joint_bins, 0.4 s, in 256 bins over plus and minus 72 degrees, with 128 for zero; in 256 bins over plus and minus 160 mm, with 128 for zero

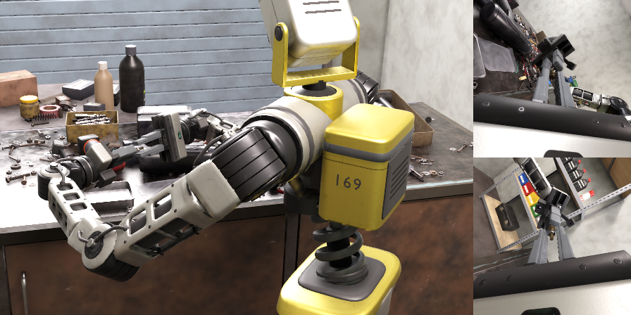R joints 24 25 -12 86 -66 73 -149, 491 -105 1015, 15 99 0, 26 -4 96, 17. L joints 46 13 -42 65 -56 68 149, 496 -67 1015, -14 -99 0, -60 8 80, 12. Torso joints 442. Camera -402 1095 1619, 44 -81 -39, -87 -48 3

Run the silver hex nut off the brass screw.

130 134 120 128 136 122 190 39 125 125 135 128 121 132 65 0 128
